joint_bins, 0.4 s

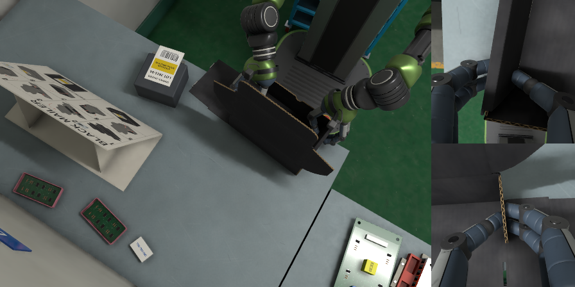R joints -8 -10 95 44 -45 68, 549 -126 854, 68 -8 -73, -11 -99 1, 0, tips 0 -5 144, 12 8 145, -12 8 146. L joints -8 -5 96 37 -72 82, 499 109 837, 35 3 -93, -4 -100 -5, 20, tips 0 18 143, 12 -18 144, -12 -20 145. Torso joints 715. Base. Camera 964 34 1812, -28 -16 -95, -52 85 1

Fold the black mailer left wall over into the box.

128 128 128 128 128 128 0 128 128 128 128 128 128 128 128 128 135 129 126 135 121 122 7 128 124 126 128 130 127 128 130 127 128 128 128 128
